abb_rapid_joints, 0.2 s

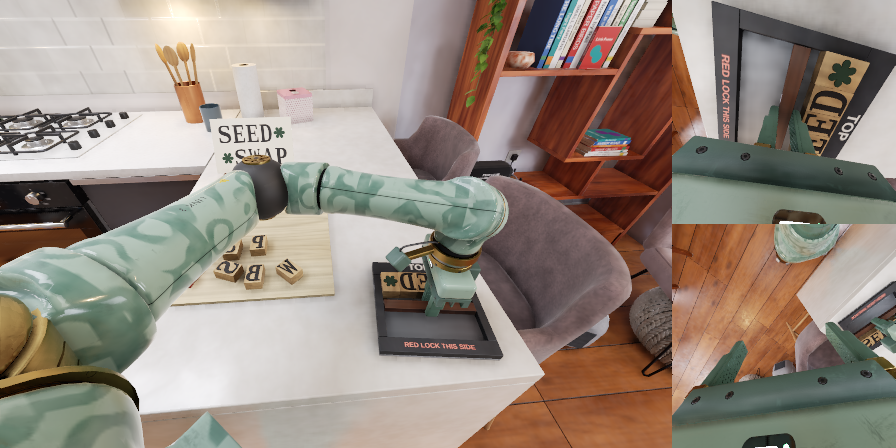R joints 125 56 -78 125 -110 138 -157, 341 -230 254, 0 0 -100, 0 100 0, 110. L joints 90 22 -86 97 119 -113 53, 478 62 23, 0 1 -100, 85 52 1, 17. Torso joints 298. Base. Head 34 39. Camera 153 48 434, 64 43 -63, 56 -83 0
T_ROB_R: MoveAbsJ [124.9,56.2,-78.0,124.8,-109.9,138.0,-157.1], vmax, fine, tool0;
T_ROB_R: g_MoveTo 110.0;
T_ROB_L: MoveAbsJ [90.4,21.6,-85.8,96.6,119.3,-113.2,53.1], vmax, fine, tool0;
T_ROB_L: g_MoveTo 16.7;
Set_torso [298.0];
Set_base [0.0,0.0,0.0];
Set_head [33.8,39.3];

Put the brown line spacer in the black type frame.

T_ROB_R: MoveAbsJ [125.0,56.3,-78.0,124.8,-110.0,138.0,-157.2], vmax, fine, tool0;
T_ROB_L: MoveAbsJ [89.9,21.9,-85.4,97.0,118.4,-112.6,52.7], vmax, fine, tool0;
T_ROB_L: g_MoveTo 0.0;
